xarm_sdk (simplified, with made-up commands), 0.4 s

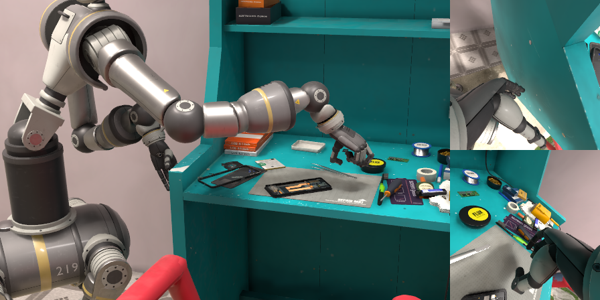R 683 -576 810, 3 12 -99, 75 -66 -5, 24, tips 13 13 91, 14 64 92, 6 37 62, -8 34 55, -18 33 50. L 356 -233 727, -15 -90 -41, -48 -30 83, 81, tips 13 10 103, 18 -89 104, 3 -89 105, -11 -90 102, -24 -88 86. Camera -230 -1834 1407, 39 86 -34, 90 -43 -3
right.set_servo_cartesian([683.2, -575.5, 810.2, -177.0, -6.3, 48.6])
right.set_gripper_position(258)
right.move_thumb(13.4, 13.4, 91.1)
right.move_index(13.5, 64.1, 91.7)
right.move_middle(5.7, 36.9, 62.1)
right.move_ring(-7.9, 34.3, 54.9)
right.move_little(-18.1, 32.6, 50.1)
left.set_servo_cartesian([356.0, -233.2, 727.0, 116.4, -22.8, -20.3])
left.set_gripper_position(850)
left.move_thumb(12.6, 10.3, 103.3)
left.move_index(17.7, -89.0, 104.3)
left.move_middle(3.3, -89.5, 105.3)
left.move_ring(-10.6, -90.1, 102.1)
left.move_little(-23.6, -87.9, 85.7)

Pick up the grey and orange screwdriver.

right.set_servo_cartesian([749.9, -612.4, 818.0, -179.1, -2.3, 38.5])
right.set_gripper_position(319)
right.move_thumb(12.9, 10.1, 91.0)
right.move_index(13.0, 69.5, 91.8)
right.move_middle(5.7, 36.9, 61.4)
right.move_little(-17.9, 33.1, 49.7)
left.set_servo_cartesian([356.2, -233.1, 727.0, 116.4, -22.8, -20.3])
